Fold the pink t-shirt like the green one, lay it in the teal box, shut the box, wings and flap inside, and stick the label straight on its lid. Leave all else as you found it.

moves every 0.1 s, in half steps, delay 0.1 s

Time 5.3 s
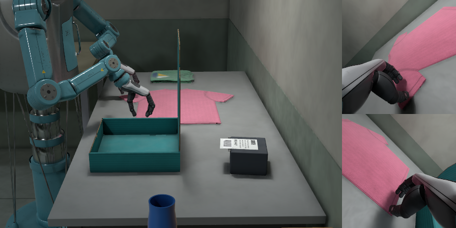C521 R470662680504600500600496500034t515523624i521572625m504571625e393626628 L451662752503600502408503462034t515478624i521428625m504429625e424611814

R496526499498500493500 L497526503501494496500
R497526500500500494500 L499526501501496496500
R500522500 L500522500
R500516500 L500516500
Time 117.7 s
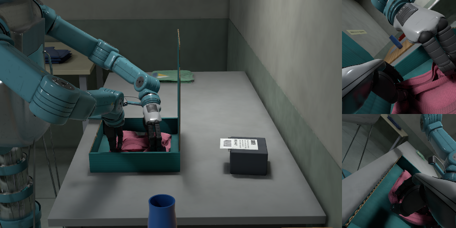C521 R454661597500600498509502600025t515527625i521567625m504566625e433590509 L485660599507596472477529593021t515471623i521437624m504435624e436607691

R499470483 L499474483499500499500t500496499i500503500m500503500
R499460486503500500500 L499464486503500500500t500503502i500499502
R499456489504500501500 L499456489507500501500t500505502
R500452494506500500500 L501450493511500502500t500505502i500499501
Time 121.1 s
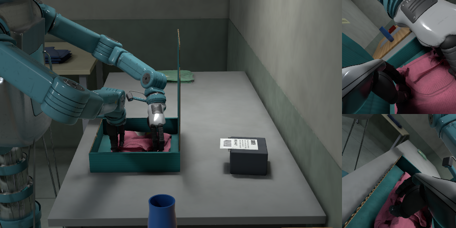C521 R454664606499600497509503600035t515522624i521572625m504572625e437594518 L487663606501600493481508598035t514478625i521428625m504428625e440602687

hold
L500502500t501501500
hold
R501500499
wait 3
Rt500503500i500498500m500499500 Lt500496499i500502500m500501500
Rt501509498i500494499m500497499 Lt501488498i500506499m500503499
Rt501515497i500490498m500495499 Lt501482496i499511498m500506499
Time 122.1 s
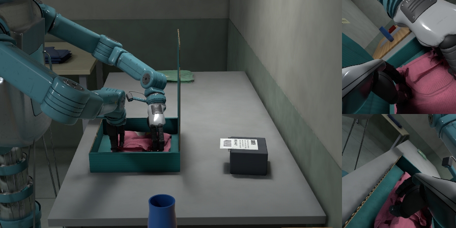C521 R454664606499600497509503600035t515522624i521572625m504572625e437594518 L487663606501600493481507598035t515478624i521429625m504428625e440602687

Rt501513497m500495499 Lt501483495i499511497m500506498
Rt501515496i500490498m500494499 Lt501484495i499511497m500507498
Rt500509498m500495499 L500500503t500494498i500505499m500504499
Rt500507498i500494499m500495499 Lt500496500i500503500m500504500
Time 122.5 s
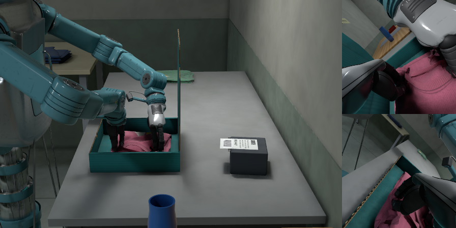C521 R454664606499600497509503600011t516538621i521561623m504566624e437594518 L487663606501600493481507598005t516459619i520441622m504435623e440602687

R500500503t500501500i500498500 Lt500499500i500502500
Rt500499501m500498500 Lt500499501
Rt500498501i499500500 Lt500500501i500502500
Rt500500501i500499500m500499501 Lm500502500
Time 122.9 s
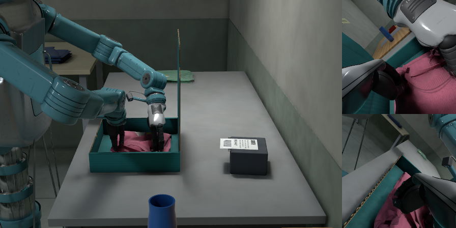C521 R454664607499600497509503600004t516541621i521558623m504562623e437594518 L487663606501600493481507598003t516458620i520442623m504439623e440602687

Rt500503499i500497499m500498500 L500500503t500496499i500504499m500503500
R500500503t500506498i500495499m500497500 Lt500494498i500505499m500504500
Rt501514494i499490496m501494498 Lt501488495i500509497m501505499
Rt501513495i499490497
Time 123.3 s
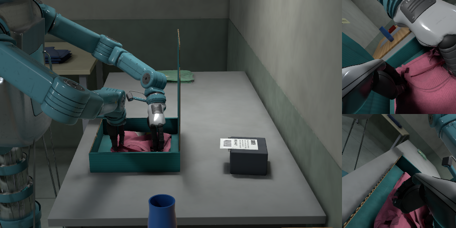C521 R454664607499600497509503600002t516541621i521557623m504560624e437594518 L487663607501600493481507598002t516458621i520443623m504440624e440602688

Rt502516493i499488496m500495498 Lt501486494i500511496m500506498
Rt502521491i500484494m500494498 Lt502482492i499513495m500507497
R499502501t503524488i500482492m500492497 L500500503t502478490i499516494m500508497
R500502503t503527486i499480491m500491497 Lt503474486i499519491m501509496
Lt503473486i499520491m501510496
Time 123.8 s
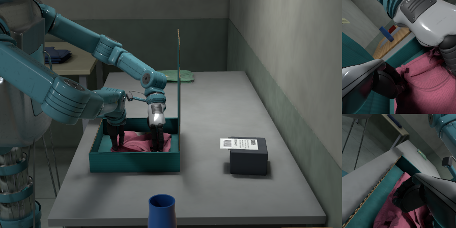C521 R454664607499600497509503600000t516544621i523556624m504556623e437594518 L487663607501600493481507598000t516458621i521443624m504443624e440602688

Rt504522489i496484493m501493497 Lt503475487
Rt505524488i500481492m501491497 Lt505474486
Rt506527486i501479491m501490496 Lt504472485i501522490m500511495
Rt508528485i503479490m501489495
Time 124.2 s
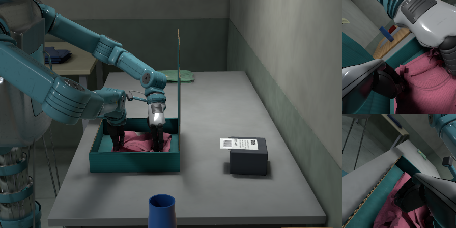C521 R454664607499600497509503600000t512544621i517555624m504556624e437594519 L487663607501600493481507598000t516457622i519443624m505443624e440602688

Rt508529484i502478489m502489495
Rt506529484m502489495 Lt502471484i497523489m500510495
Lt502470484
L499500501
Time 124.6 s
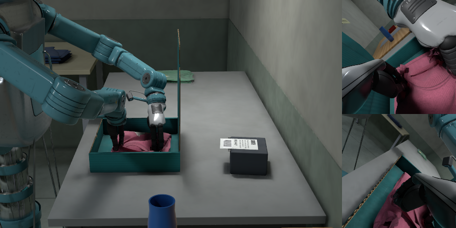C521 R454664607499600497509503600000t515544622i521554624m505556624e437594519 L487663607501600493481507598000t518457622i523444625m504446623e440602688

Rm500488494
Lt502470483m502509496
Li496524488
hold
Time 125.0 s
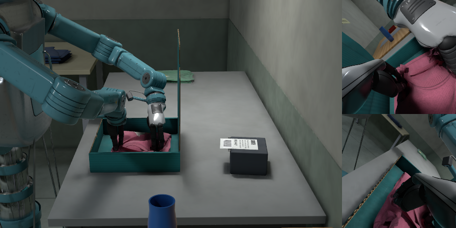C521 R454664607499600497509503600000t515544622i522554624m505556625e437594519 L487663607501600493481507598000t519457622i523443625m504447623e440602688

hold
R499494501499500499500 L501496501
R499488501 L501490501497500500500
R500484500497500500500 L503484500493500499500
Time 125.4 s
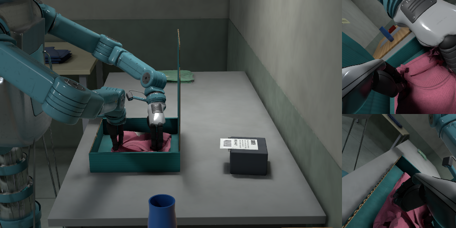C521 R454664607500600496509504600000t515544622i522554624m505556625e437594519 L487663607501600492481508598000t519457622i523443625m505447624e440602688

R501480499 L501480499491500498500
R500480497497500500500 L501480499489500498500
R498482496496500502500 L500482497489500498500
R500484494496500502500 L501486496490500499500
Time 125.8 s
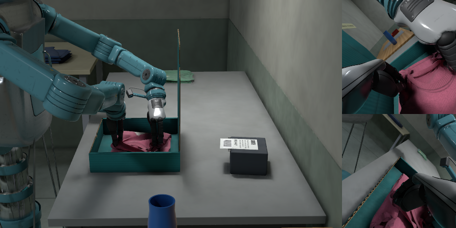C521 R454660607500600494509506599000t515544622i522554624m505556625e438592518 L487659607503599485481515597000t519457622i523443625m505447624e439602691

R500486494496500502500 L501488493490500499500
R498488490496500499500 L501490490489500498500
R499488486496500499500 L501490487489500498500
R501490482496500502500 L499492483489500498500
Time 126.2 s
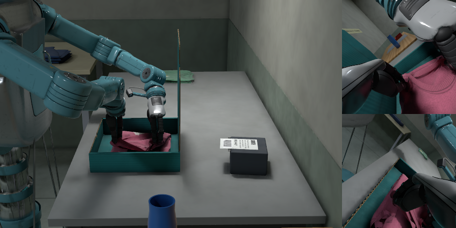C521 R454657605500600491509509599000t515544622i522554624m505556625e438590518 L487656605504597478481523596000t519457622i523443625m505447624e438603692

R501490482496500502500 L499494480489500498500
R499494483 L499496483490500496500
R499496486497500500500 L498496487493500499500t501470483
L498498493
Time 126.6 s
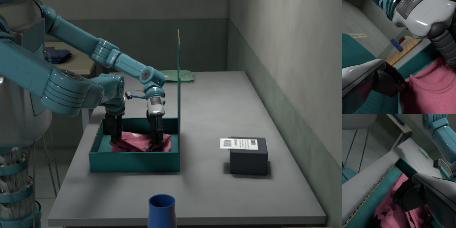C521 R454655601499599489509511599000t515544622i522554624m505556625e438587515 L487655601506595471482530594000t519457622i523443625m505447624e436605691

R500500497
L501502501499500499500
hold
L500500500
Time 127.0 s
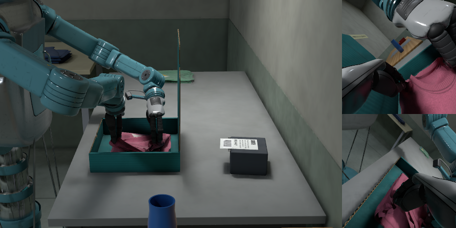C521 R454655600499599488509512599000t515544622i522554624m505556625e438587515 L487655600506595469482531593000t519457622i523443625m505447624e436606691

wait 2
R500500497 L500500497
R500500494497500500500 L500500494497500500500
R498500490 L499500489496500499500
R497500486497500500500 L498502485493500499500
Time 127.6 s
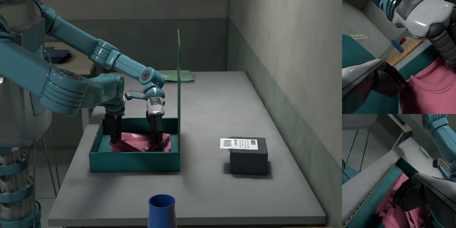C521 R454655600499599487509513599000t515544622i522554624m505556625e437587514 L487655600506595469482532593000t519457622i523443625m505447624e436606690

R498502485e498490490 L498502485493500499500
R498502485497500500500 L498502485493500499500
R499502486497500500500 L499502483493500499500
R499502486497500500500 L498502485493500499500
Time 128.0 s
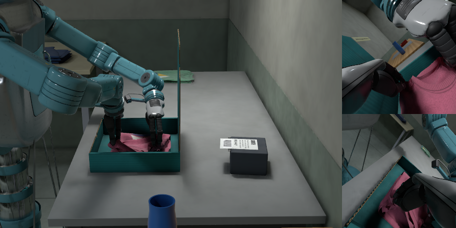C521 R453655597499599486509514599000t515544622i522554624m505556625e437585513 L487655596507593464482537591000t519457622i523443625m505447624e435609689

R498504487497500500500 L499504486494500497500
R498506487496500502500 L499506486494500497500
R498510487496500502500 L499510486493500499500
R498510487497500500500 L498512487493498499500
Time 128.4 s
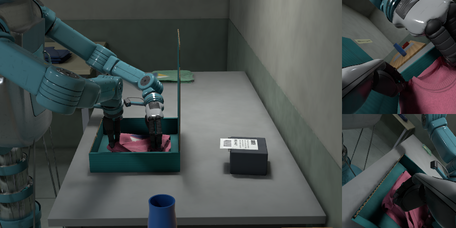C521 R453656594498599483508517598000t515545622i522554624m505556625e436585511 L487656593508591460483541590000t519456622i523443625m505447624e434611686

R498510490497500500500 L498510490493498499500
R500508494497500500500 L498508493496500499500
R500504497
hold
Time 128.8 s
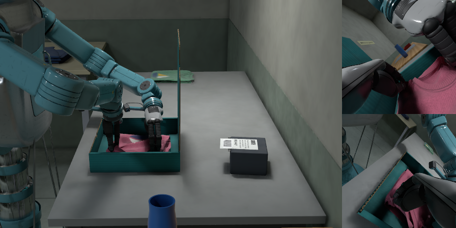C521 R453658592498598481508519598000t515545622i522554624m505556625e436586511 L486658590509589456483545587000t519456622i523443625m505447624e432614684

hold
hold
R501508499 L500506497
R500516497 L500514497
R498518496 L500516497e500502494
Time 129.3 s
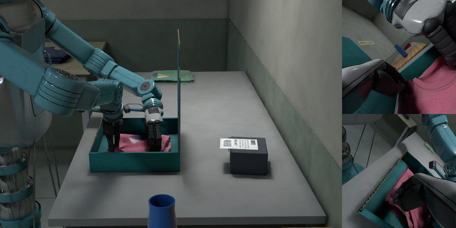C521 R453659591498598481508519598000t515545622i522554624m505556625e435586511 L486659590509589456483545588000t519456622i523443625m505447624e432614683

R500514497 L500512500i496524488e500500497
Rt504520490i498485493m499492496 L500506500t500479489i497518492m500505497
R500502500t501503499i499497498m499499499 Lt498496498i498506498m499498500
Rt501490502i500505500m499504500 Lt496509502i498498500m499493501
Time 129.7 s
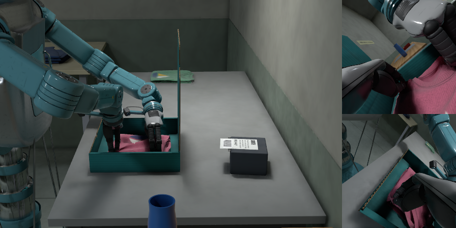C521 R453661591498598481508519598000t514544622i521554625m504556625e435587511 L486661590509589456483545587000t519457622i523443625m505447624e432614682

Rt501488503i500506501m500505501 Lt496511502i498496500m499493501
Rt501488503i500506501 Lt496511502m500494501
Rt500494501i500503501 Lt498506501m500498501
Rt500499500 Lt500501500
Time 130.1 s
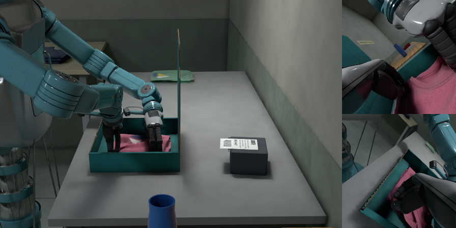C521 R453662591498598481508519598013t515533625i521561625m504561625e435587511 L486661590509589456483545587013t515467624i521440625m504439625e432614682

Rt500499500i500501500m500502500 Lt501502500i500498500m500498500
R500500497i500502500 L500498500503500500500i500498500
R501500496t500498500m500502500 L501498499507500501500t500503500i500497500m500497500
R501500493501500499500t500497500i500503500m500502500 L501496496509500502500
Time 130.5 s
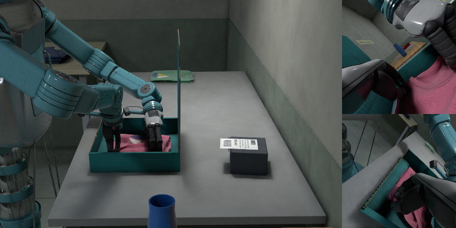C521 R453662590498598481508519598016t515531625i521562625m504563625e435587511 L486661590509590457483544588016t515469624i521438625m504437625e432614682

R499498489504500498500t500498500i500502500 L500492494509500502500t500502500i500498500m500498500
R498490487506500500500t500498500i500502500m500502500 L500484494509500502500t500502500
R498482487508500500500 L500478494510500501500
R501470490511500499500 L500470494511500502500
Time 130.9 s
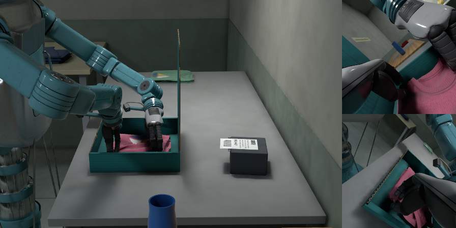C521 R452660588499599484509516598021t515529625i521565625m504565625e433587508 L486659589507593463482538591021t515471624i521435625m504435625e435611682

R501458490514500499500 L501462496513500504500
R500448494514500499500 L501454501516500504500
R500444500514500499500 L500448506519500503500e530446509
R501440511511500499500 L501442517519500503500e529442513
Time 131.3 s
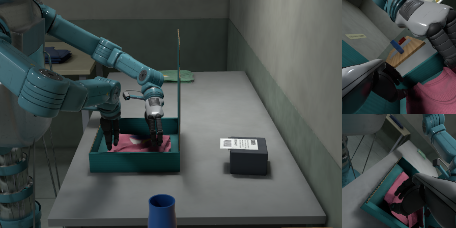C521 R452651587500600494509506599022t515528625i521565625m504565625e429583502 L486650589505596473481528594022t515472624i521435625m504435625e440603683

R500442521508500500500 L501442528517500505500
R501446531506500500500 L500448538517502505500
R500456535 L499456540519502503500
R500468535 L500468538516500504500
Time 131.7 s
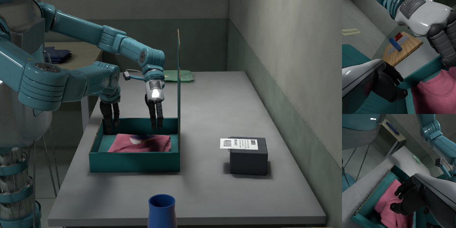C521 R453639592500600500509500600022t515528625i521565625m504565625e429579501 L486639596503599486481514597022t515472624i521435625m504435625e445592686

R498482528 L500480533511500502500
R501490517e513490512 L500492521
L500496506501500501500
L500500500
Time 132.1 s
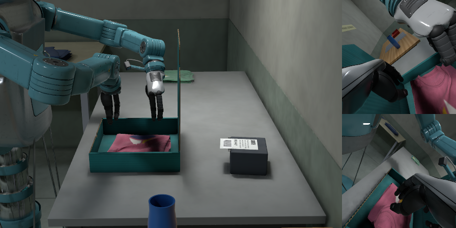C521 R453635597500600500509500600022t515528625i521565625m504565625e433577505 L486635602502600493481507598022t515472624i521435625m504435625e446587690

hold
hold
hold
R502504510 L502504507
R505510521 L503510514
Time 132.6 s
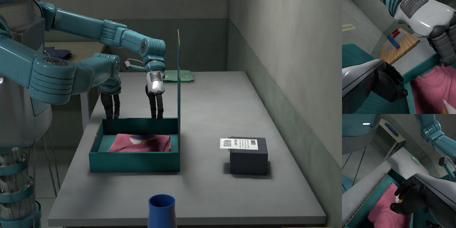C521 R453635597500600500509500600022t515528625i521565625m504565625e433577505 L486635602501600493481507598022t515472624i521435625m504435625e446587690

R507518534 L505518524501500501500
R509524541503500500500 L507524528503500500500
R508526542 L507526528
R509528541 L507528528
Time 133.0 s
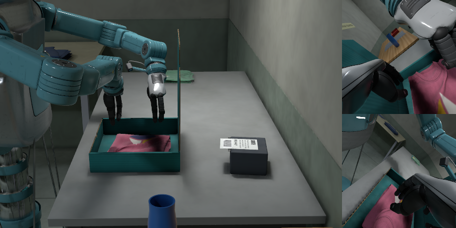C521 R454639604500600501509499600022t515528625i521565625m504565625e437580510 L487638607501600494481506598022t515472624i521435625m504435625e445589692

R509530538503500500500 L505530527501500501500
R509532538 L504532525
R507534534 L503534524503500500500
R506534532501500499500 L505534524503500500500
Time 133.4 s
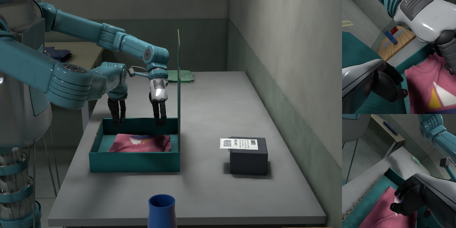C521 R456645612500600502508498600022t515528625i521565625m504565625e440585518 L489645612501600495481505598022t515472624i521435625m504435625e443592695

R506536532 L504536522e495508506
R506538532501500499500 L502538521
R504540531 L502540521
R504542528 L502544518
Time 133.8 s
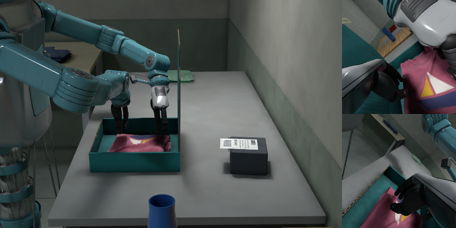C521 R457653619500600503508497600022t515528625i521565625m504565625e442590525 L489653617501600496481504598022t515472624i521435625m504435625e441594697

R502544518 L501544511
R500544508e498518514 L499544504
R500538503 L500538500
R500528500 L500530500
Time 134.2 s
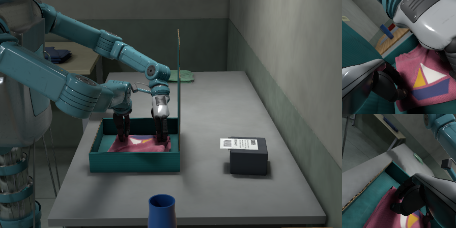C521 R458662624500600503508497600022t515528625i521565625m504565625e442595531 L490662620500600496481504598022t515472624i521435625m504435625e439599696

R500516500
hold
L500504500
Ri500501500
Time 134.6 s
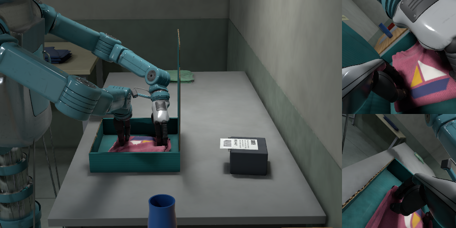C521 R458665624501600503508497600022t515528625i521565625m504565625e442597531 L490666620501600496481504598022t515472624i521435625m504435625e439601695

hold
L500502503i500499501
Rt500501499 L500502506501498501500t500500501
R497504503500498500500 L499504507
R496504504500496500500m501501500 L498504511500496500500
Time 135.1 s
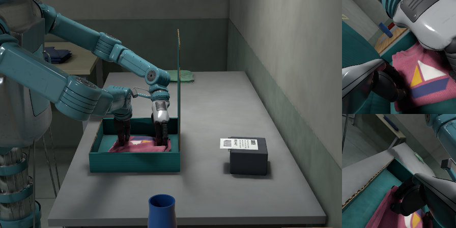C521 R458665624501600503508497600022t515528624i521565625m504565625e442597531 L489665620500600496480504598022t515471624i521434626m504435625e439601695

R496504504500494500500 L498504514500494500500
R497504506t500501500i500502500 L496504516
R497504506500496503500t500502500i500499500m500499500 L498504514500496500500t500502500i500501499
R496504504500494503500t501506499i500497500m500498500 L498504514500494500500
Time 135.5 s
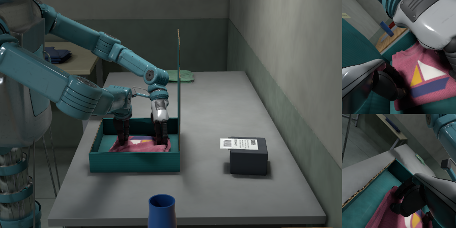C521 R457665625501600503505497600022t515528624i521564625m505565625e442597532 L489665622501600496477504597021t515470625i521434626m504435625e438601697

R495504506500494500500t501511497i500494498m500497499 L496504516501494501500t500503500
R495504506500496500500i500494498m500497499 L496504516501496501500
R495504506500496500500t500505499i500498499m500499500 L498502514500496500500t500504500
R497502506500494500500t500499501i500501501 L496502513500496500500
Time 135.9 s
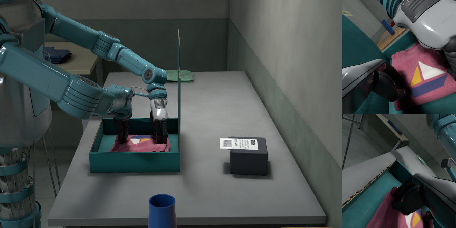C521 R457666626500600504502496600008t516537622i521558623m505561624e443597534 L489666625501600496474504596021t515471624i521435625m504435625e437600700

R496502504t500496501i500503501m500502501 L496504513501496501500
R497502503499496501500t500496501i500503501 L498504511501496501500
Rt500497501
R499502501t500497501 Lt500502501m501500500
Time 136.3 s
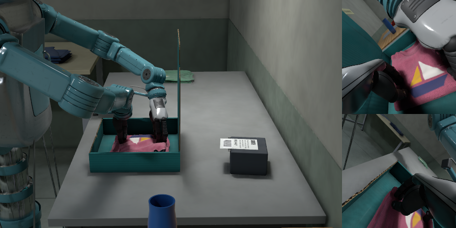C521 R456666627500600503498497600011t515534623i521560624m505561624e443597535 L488666627501600496471504596022t515472624i521435625m504435625e436600702

Rt500497501i500503501
Lt500497499i500503499m500502499
Rt500497501 Lt501492498i500505499m500504499
hold
Lt500495499
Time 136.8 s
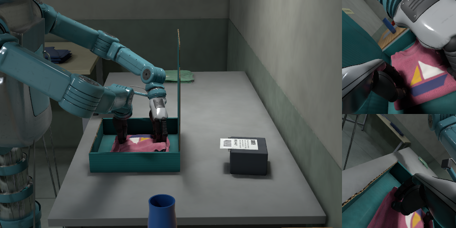C521 R456666627500600503498497600013t515533623i521560624m505562624e443596535 L488666627501600497471503596015t516467623i521438624m505437625e436600703

Lt500499500
Rm499501501 Lt500501500
Ri500502501 Li500500501
Lt500502501i500499501m499500501
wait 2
R499488499 L499486501
R499470499500502500500t500497501i500502501m500502501 L499468501t500502501e505478513
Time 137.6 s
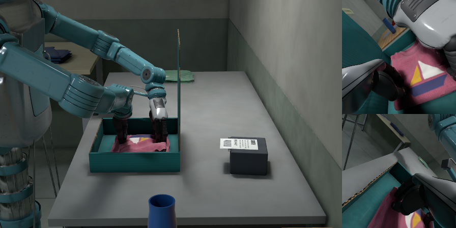C521 R456666627500600503498497600014t515533624i521561625m504562624e443596535 L488666627501600497471503596013t516466623i521438625m504438625e436600703

R501450499t500496501i500504501m500504501 L500448500t500504501i500498500m500498500e506470517
R500436497500504500500i500504500 L499436499499498499500t499504501i500497500m500497500e507468520
R500434497503510500500t500494500i500507500m500506500 L497436503494494503500t500505500i500496500m500496500
R500436497506518500500t500498500i500502500m500501500 L497438506489488509500t500503500
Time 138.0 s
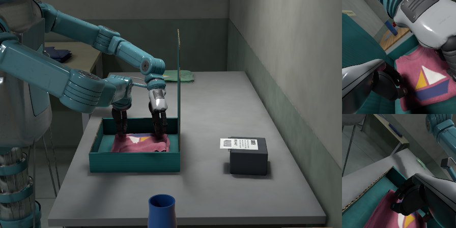C521 R456656627500600503500497600021t515529625i521565625m504565625e444592533 L488656627501600496470504595018t515470624i521437625m504436625e437595706

R500440492507522498500t500494500i500506500m500506500 L496442513486482512500t500503500i500497500m500498500
R502442489508526497500t500498500i500501500m500502500 L494446519485480513500m500498500
R502446486510528498500t500494500i500506500m500506500 L494448524482478514500
R501448484508528500500t500498500i500501500m500501500 L491450530482478514500t500501500i500499500
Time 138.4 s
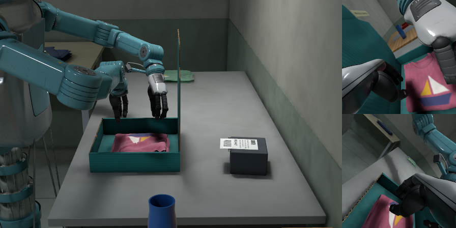C521 R456643625503600508516491598031t515524625i521570625m504570625e443588526 L487643630495599487459510591025t515473624i521433625m504433625e435591713

R502452480507528498500t500494500i500506500m500506500 L489454536482480514500
R503456479507526498500t500498500i500501500m500502500 L489460539485480513500t500501500m500499500
R503466481507520498500t501495500i500505500m500505500e489494476 L492470533488484510500
R504476487506516500500e494494483 L494480524490488508500
